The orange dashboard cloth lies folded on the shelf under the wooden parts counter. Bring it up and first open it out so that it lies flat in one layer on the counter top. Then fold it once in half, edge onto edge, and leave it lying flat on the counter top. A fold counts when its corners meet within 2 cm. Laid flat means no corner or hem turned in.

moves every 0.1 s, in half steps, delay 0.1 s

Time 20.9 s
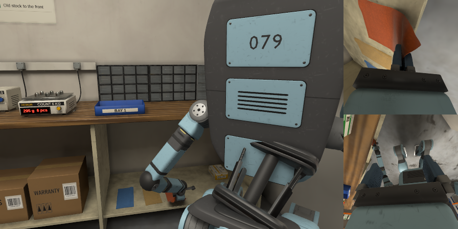C513 R643518569500600500583500445094e702488489 L514731586491587548515549414003e476638490

hold
hold
L501500502
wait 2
L497480499495496498500
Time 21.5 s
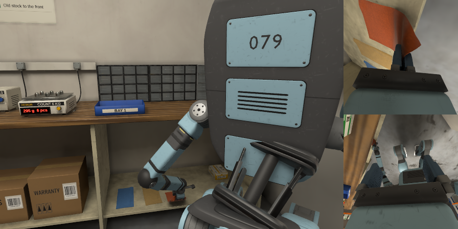C513 R643518569500600500583500445094e702488489 L514730586492588546515547413003e473637492

L495456496487494497500
L493432495481492494500
L489416492476488492500
L488408486472488494500e452450520
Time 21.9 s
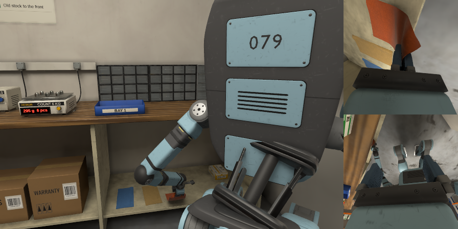C513 R643518569500600500583500445094e702488489 L513721585492592539520540410003e467631495

L489408479472488494500
L490414467476486492500
L488420454480482492500
L487426439484480495500
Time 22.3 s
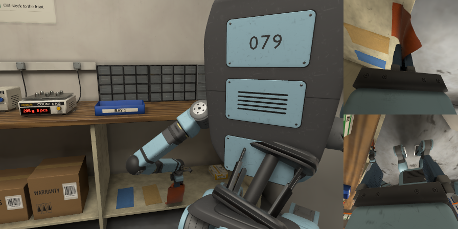C513 R643518569500600500583500445094e702488489 L511701580494598519531520407003e457620497

L487434430488480495500
L489440425490482494500
L488444421488482495500e496466421
L487444421489480497500e524494393
